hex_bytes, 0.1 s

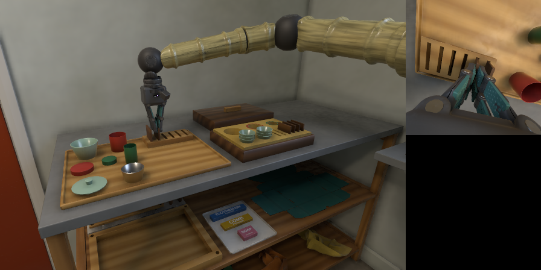R -175 279 826, 0 100 0, -89 0 -45, 5. Camera 349, 0 36 93, 100 1 0

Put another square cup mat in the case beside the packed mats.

800800800800800800FFE
